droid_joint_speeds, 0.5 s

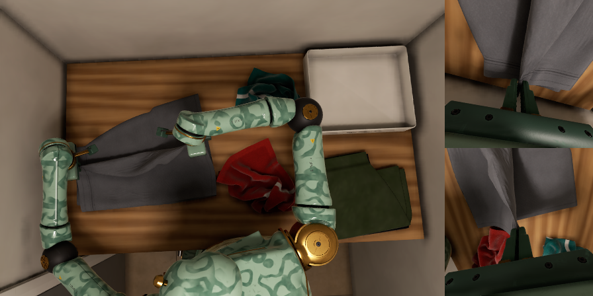R joints 103 29 -83 107 -127 119 -37, 486 -90 972, -1 1 -100, 97 -26 -1, 3. L joints 68 33 -44 81 110 -148 163, 598 302 869, -2 15 -99, -96 27 5, 9. Torso joints 261. Base. Camera 302 -89 2025, 13 -6 -99, -43 -90 0

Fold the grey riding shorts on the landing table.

[0.00, 0.24, 0.02, 0.27, 0.01, 0.03, 0.09, 0.96, 0.06, -0.05, -0.16, 0.12, 0.11, 0.00, 0.18, 0.96, 0.000, 0.024, 0.032, 0.079]
